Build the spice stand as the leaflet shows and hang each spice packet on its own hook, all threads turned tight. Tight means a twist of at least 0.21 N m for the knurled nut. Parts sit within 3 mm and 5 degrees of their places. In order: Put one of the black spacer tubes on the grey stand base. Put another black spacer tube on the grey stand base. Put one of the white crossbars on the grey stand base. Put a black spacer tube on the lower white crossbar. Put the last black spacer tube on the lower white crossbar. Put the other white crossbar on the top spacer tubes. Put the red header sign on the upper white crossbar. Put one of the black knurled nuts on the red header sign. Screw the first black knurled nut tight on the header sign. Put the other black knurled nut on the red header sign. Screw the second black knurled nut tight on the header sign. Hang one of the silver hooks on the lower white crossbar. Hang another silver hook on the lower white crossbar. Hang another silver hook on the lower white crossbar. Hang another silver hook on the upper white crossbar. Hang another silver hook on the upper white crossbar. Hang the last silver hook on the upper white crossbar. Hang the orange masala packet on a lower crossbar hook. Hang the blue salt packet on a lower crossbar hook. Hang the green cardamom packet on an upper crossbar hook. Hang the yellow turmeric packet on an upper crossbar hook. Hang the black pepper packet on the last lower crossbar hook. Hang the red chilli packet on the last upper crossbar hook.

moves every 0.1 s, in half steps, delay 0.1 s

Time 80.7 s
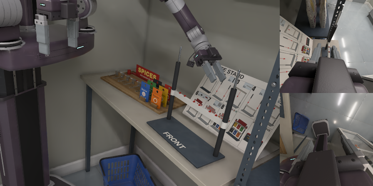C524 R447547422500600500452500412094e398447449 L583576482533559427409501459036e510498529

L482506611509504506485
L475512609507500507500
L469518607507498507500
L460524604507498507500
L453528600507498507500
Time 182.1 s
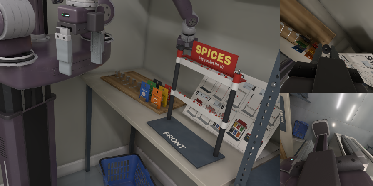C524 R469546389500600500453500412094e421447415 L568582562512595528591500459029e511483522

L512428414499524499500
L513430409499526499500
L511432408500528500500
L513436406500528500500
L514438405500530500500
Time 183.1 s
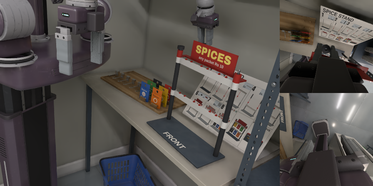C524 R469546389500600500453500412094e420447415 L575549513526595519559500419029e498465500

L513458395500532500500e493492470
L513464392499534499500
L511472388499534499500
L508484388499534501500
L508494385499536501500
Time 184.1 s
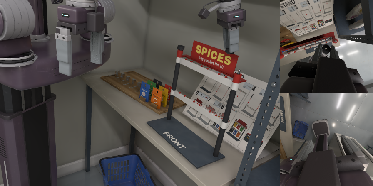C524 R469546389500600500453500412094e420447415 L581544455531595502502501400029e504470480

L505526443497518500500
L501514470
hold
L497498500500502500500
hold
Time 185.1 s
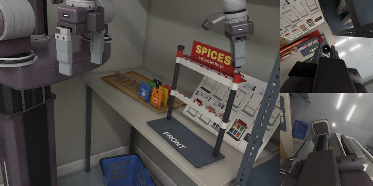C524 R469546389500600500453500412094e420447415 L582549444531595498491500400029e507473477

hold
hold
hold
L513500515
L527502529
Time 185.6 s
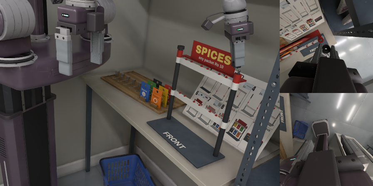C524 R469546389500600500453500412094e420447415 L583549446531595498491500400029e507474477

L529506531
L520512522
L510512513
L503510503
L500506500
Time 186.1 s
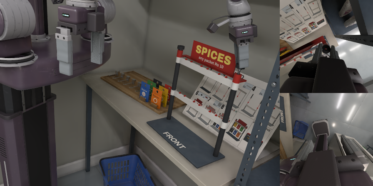C524 R469546389500600500453500412094e420447415 L589552450531595498491500400029e511476478

L500504500
L499508501
L499510501
hold
hold
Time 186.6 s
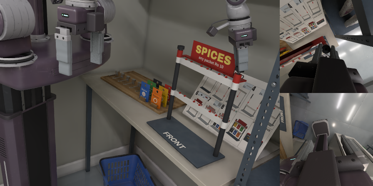C524 R469546389500600500453500412094e420447415 L589555450531595498491500400029e512477478

L499498501
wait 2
L499498501500504500500
L499500501500512500500
L499500501499522499500
L499500501499530499500
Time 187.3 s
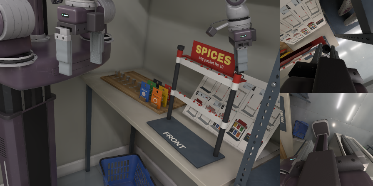C524 R469546389500600500453500412094e420447415 L589555450531595495482500402029e512477479

L499500501500534500500
L499500501500536500500
L500500500500538500500
L499500501500536500500
L499500501500528500500
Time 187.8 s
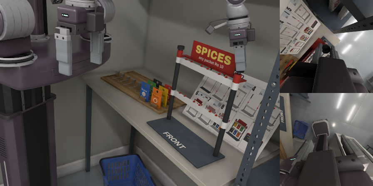C524 R469546389500600500453500412094e420447415 L588555450526595484448500414029e513476481

L499500501501520499500
hold
L500500503500504500500
hold
hold
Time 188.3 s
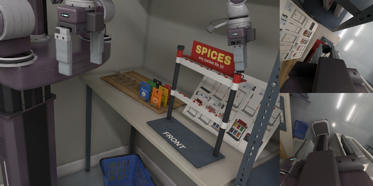C524 R469546389500600500453500412094e420447415 L588555449525595482443500418029e513477482

L500500503500500500512
hold
hold
hold
L497498500501498499500
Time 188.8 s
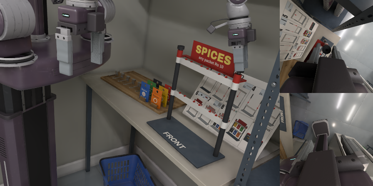C524 R470546389500600500453500412094e420447415 L589555450525595482443500418041e513477482

L496500499500492500500
L494502500500484500500
L496504501500476500500
L496504501500470500500
L496504501500474500500
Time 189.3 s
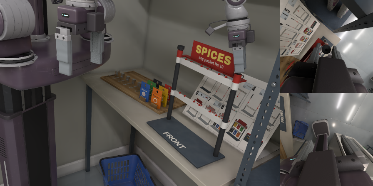C524 R469546389500600500453500412094e420447415 L588556450528595487457500410041e512477481

L496502501497474500500
L496500501489450503500
L496498501477420509500
L499498501472406512500
L499498501470404510500
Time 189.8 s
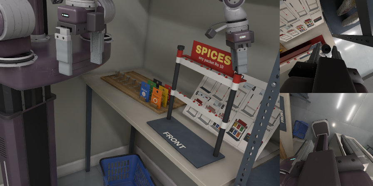C524 R469546389500600500453500412094e420447415 L588557450529595490513485402041e512477480

L499498501470404510500
L497498500470404510500
L497498500470404510500
L497498500470404510500
L499498501470404510500
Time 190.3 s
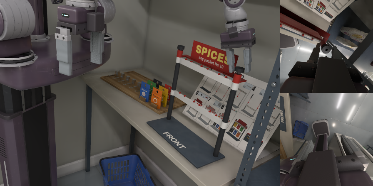C524 R469546389500600500453500412094e420447415 L588557450529595489584469455041e512476480

L499498501470402510500
L499498501470404510500
L497498500470404510500
L497498500470404510500
L497498500473412510500
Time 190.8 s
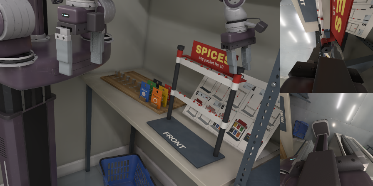C524 R469546389500600500453500412094e420447415 L588557450529595489586479547041e512476480

L499498501483444506500
hold
hold
hold
L497498500500500500460
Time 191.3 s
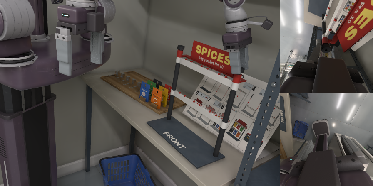C524 R469546389500600500453500412094e420447415 L588557450529595489572486568041e512476480

hold
hold
hold
L499498501508524497500
Re500498500 L499498501521566493500e497508500
L499498501530594487500
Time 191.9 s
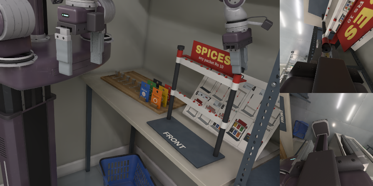C524 R469546389500600500453500412094e420447415 L588557450528595489580483557030e512477480

L499498501532604487500
L499498501532606487500
L499498501532606487500
L500498503531606485500
L500498503532606487500
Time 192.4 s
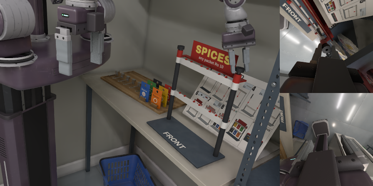C524 R469546389500600500453500412094e420447415 L588557450529595489582470451030e512477480

L500496503532604487500
L500496503532606487500
L501496501532606487500
L500496500532606487500
L500498500532604487500
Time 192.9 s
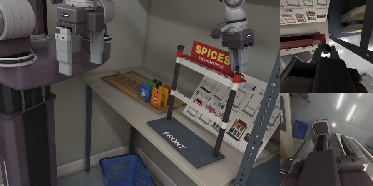C524 R469546389500600500453500412094e421447415 L588557450529595489508486401030e512477480

L500498500532604487500
L499498501534606488500
L499500501534606488500
L499500501535606487500
L499500501534606485500
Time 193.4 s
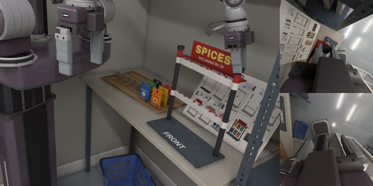C524 R469546389500600500453500412094e421447415 L588557450528595489422516439030e512477480

L499498501534604485500
L499498501534604485500
L499498501531606485500
L499498501531606485500
L499498501532604487500
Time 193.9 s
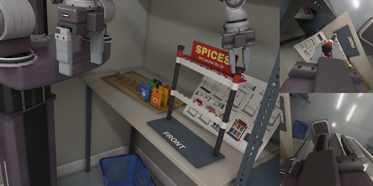C524 R469546389500600500453500412094e420447415 L588557450529595489412531537030e512476480

L500496500532604487500
L500496500532606487500
L500496500532606487500
L500496500525582491500
L500498500513540496500
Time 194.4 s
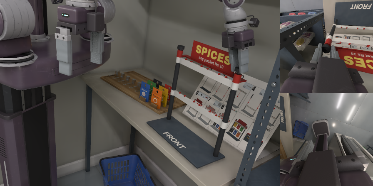C524 R469546389500600500453500412094e421447415 L588557450529595490486515598030e512476480

hold
hold
L500498500499500499512
hold
hold
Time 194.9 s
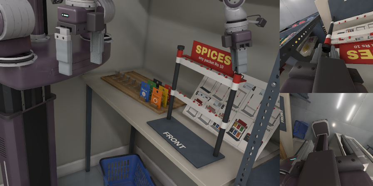C524 R469546389500600500453500412094e421447415 L588557450529595489497512599040e512476480

hold
L496498501499492501500
L496498501487456504500
L497498500475416509500
L499498501469398512500
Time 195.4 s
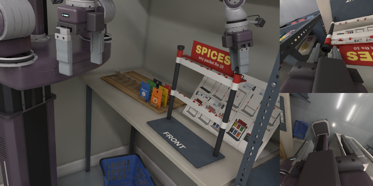C524 R469546389500600500453500412094e420447415 L588557450529595490474518595041e512476480

L499498501468396510500
L499498501468394510500
Re500498500 L497498500468394513500e499508501
L497498500468394513500
L497498500469396512500
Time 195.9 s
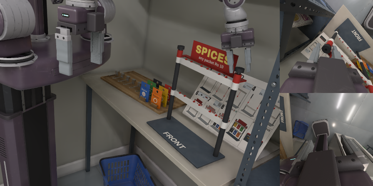C524 R469546389500600500453500412094e420447415 L588557450529595489408531523041e512477480

L497498500468396510500
L499498501468394510500
L497498503468394513500
L497498500468394513500
L497498500468394510500
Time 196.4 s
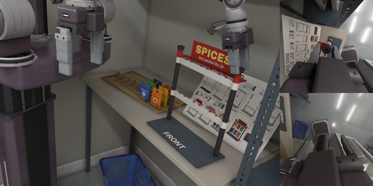C524 R469546389500600500453500412094e421447415 L588557450529595490431513428041e512477480

L497498500468394510500
L497498500466396512500
L499498501466396512500
L499498501469396512500
L499498501469394512500
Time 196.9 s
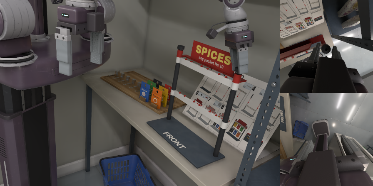C524 R469546389500600500453500412094e421447415 L588557450529595489522482404041e512477480

L497498500466394512500
L497498500466394512500
L497498503469394512500
L497498503469396512500
L497498500468396510500
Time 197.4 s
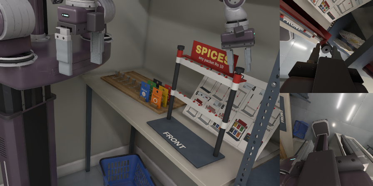C524 R469546389500600500453500412094e421447415 L588557450529595490592469474041e512477480

L497498500468396510500
L497498500468394510500
L499498501470402510500
L499498501482438507500
hold
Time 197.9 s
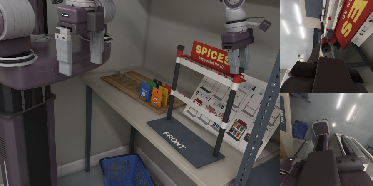C524 R469546389500600500453500412094e421447415 L588557450529595490575484565041e512476480

L497498500
hold
L497498500500500500460
hold
hold
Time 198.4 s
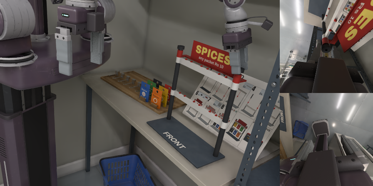C524 R469546389500600500453500412094e421447415 L588557450529595490572485568030e512476480

hold
L499498501507524496500
L499498501520566491500
L499498501528594488500
L499498501532604487500
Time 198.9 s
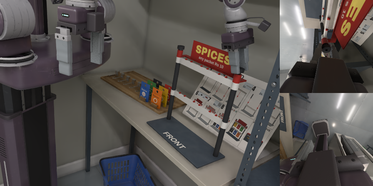C524 R469546389500600500453500412094e421447415 L588557450529595489592476531031e512476480

L499498501534606485500
Re501500499 L499498501534608485500e497508500
L499498501532606487500
L499498501532606487500
L499498501532606487500
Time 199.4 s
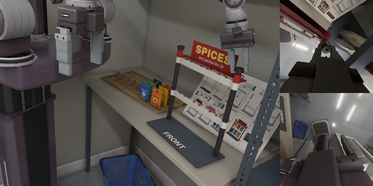C524 R469546389500600500453500412094e421447415 L588557450529595489569471434031e511477480

L499498501531604488500
L500498500532604490500
L500498500534606488500
L500498500534606488500
L499498501532604487500
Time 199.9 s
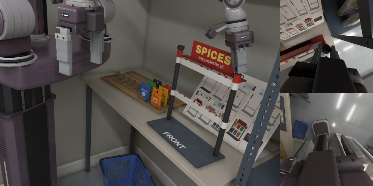C524 R469546389500600500453500412094e421447415 L588557450529595490479496402029e512477480

L497500500531606488500
L496500501534606488500
L497500503535606487500
L499500501535606487500
L499498501534604485500
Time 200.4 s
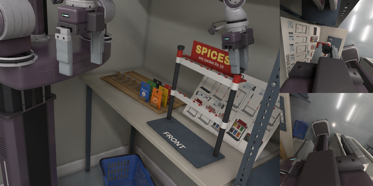C524 R469546389500600500453500412094e421447415 L588557450528595489409523466030e512477480

L499498501532606484500
L499496501532606484500
L499496501532604487500
L499496501532606487500
L500496503532606487500
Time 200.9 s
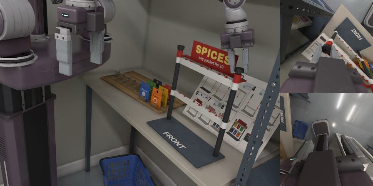C524 R469546389500600500453500412094e421447415 L588557450529595489428529564030e512477480

L501496501532604487500
L500496500532604487500
L500496500524582490500
L500498500511542494500
hold
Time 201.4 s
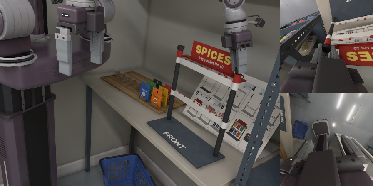C524 R469546389500600500453500412094e421447415 L588557450529595489496512599029e512476480

hold
hold
L500498500500500500512
hold
hold
L496498501500498500500
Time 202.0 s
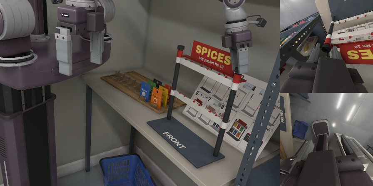C524 R469546389500600500453500412094e421447415 L588557450529595489497512599041e512476480

L496498501493476502500
L496498501480434506500
L499498501470404510500
L500498500468396513500
L499498501468396513500
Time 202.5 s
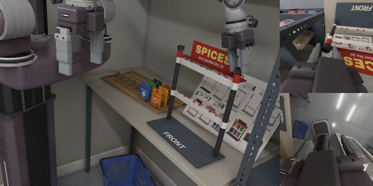C524 R469546389500600500453500412094e421447415 L588557450529595489448525581041e512476480

L497498500469394512500
L497498500469394512500
L497498500468394510500
L497498503468396510500
L499498501468394513500e500506500
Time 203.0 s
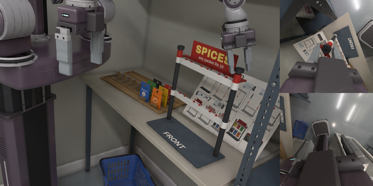C524 R469546389500600500453500412094e421447415 L588557450530595490405529492041e512476480

L499498501468394513500
L497498500469396512500
L497498500468396510500
L497498500468396510500
L497498500468394513500
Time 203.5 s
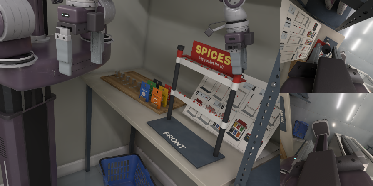C524 R469546389500600500453500412094e420448416 L588557450530595490455504411041e512477480

L497498500468396513500
L499498501468396510500
L499498501468394510500
L496498501469394512500
L497498500469394512500
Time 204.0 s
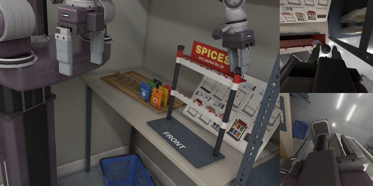C524 R469546389500600500453500412094e420448416 L588557450529595490550476417041e512477480

L499498501466394512500
L499498501466396512500
L499498501468396510500
L497498500469394512500
L497498500469394512500
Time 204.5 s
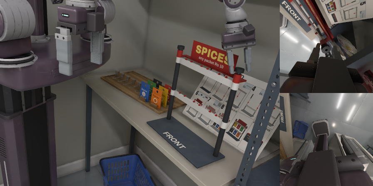C524 R469546389500600500453500412094e420448416 L588557450529595489596471505041e512477480

L497498500468396510500
L499498501475418509500
L499498501487460504500
hold
hold
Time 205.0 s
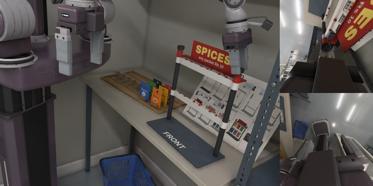C524 R469546389500600500453500412094e420448416 L588557450529595489572486568041e512477480

hold
L497498500501500499460
hold
hold
hold
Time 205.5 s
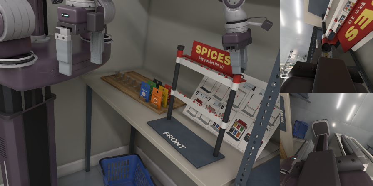C524 R469546389500600500453500412094e420448416 L588557450529595490572485568030e512476480

L499498501507524498500
L499498501520566494500
L499498501530596487500
Re500498500 L499498501532604484500e494506500
L499498501534604485500
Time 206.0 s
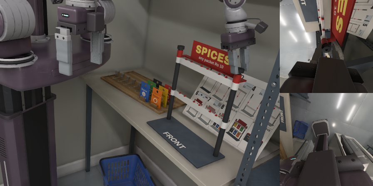C524 R469546389500600500453500412094e420448416 L588557450529595489596473511031e512477480

L500498503532606487500
L500498503532606487500
L500498503531606485500
L500498503531606485500
L500498503532606487500
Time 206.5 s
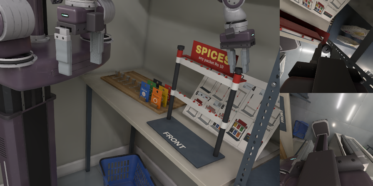C524 R469546389500600500453500412094e420448415 L588557450529595489555474421031e512477480

L501498501534606488500
L500498500534606488500
L500498500534606488500
L500498500532604487500
L499500501531606488500
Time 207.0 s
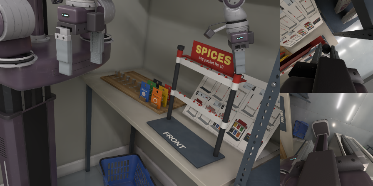C524 R469546389500600500453500412094e420447415 L588557450529595489461502408029e512477480

L499500501534606488500
L499500501535604487500
L499500501534606485500
L499498501532606484500
L499498501532604484500
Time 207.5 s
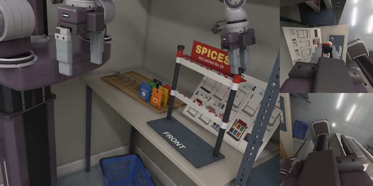C524 R469546389500600500453500412094e420448415 L588557450528595489405527487030e512477480

L499498501534604485500
L499498501532606487500
L500498503532606487500
L500498503532606487500
L501496501532606487500
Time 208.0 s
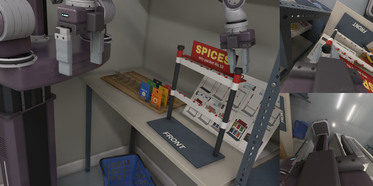C524 R469546389500600500453500412094e420448415 L588557450529595490443526578030e512477480

L501496501532606487500
L500496500524582490500
L500498500511540494500
L500498500
hold
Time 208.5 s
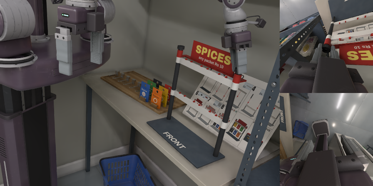C524 R469546389500600500453500412094e420447415 L588557450529595489497512599029e512476480

hold
L500498500500500500512
hold
hold
hold
L496498501493476502500
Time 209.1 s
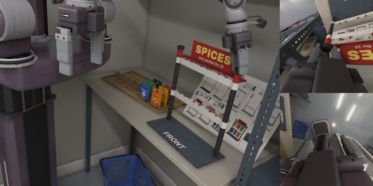C524 R469546389500600500453500412094e420447415 L588557450529595489497512599041e512476480

L496496501480434506500
L497498500470404510500
L499498501469394512500
L499498501468394513500
L497498500468396510500
